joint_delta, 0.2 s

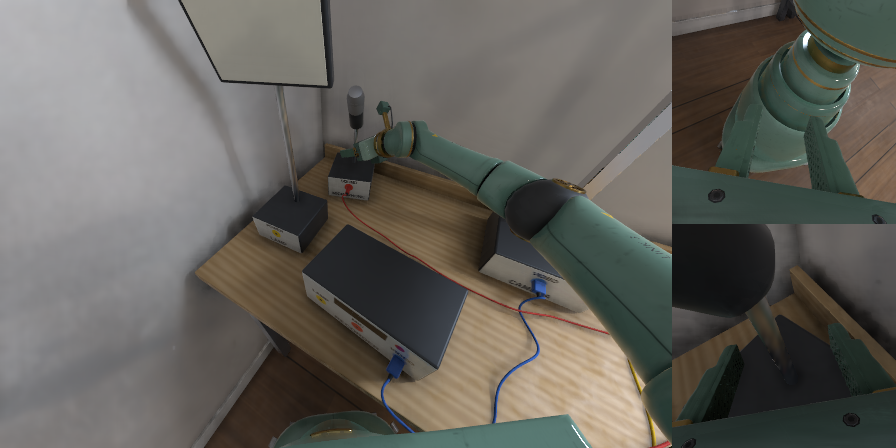R joints 82 22 -74 52 -108 33 -18, 780 -119 117, 72 47 -51, 54 -84 -1, 70. L joints 75 133 -127 131 -64 65 -139, 77 324 31, 7 -81 -59, -97 -19 14, 36. Torso joints 304. Base. Head -5 48. Camera 158 -7 478, 67 -6 -74, -9 -100 0

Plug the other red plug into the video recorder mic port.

R497459513432534492444500 B500500500
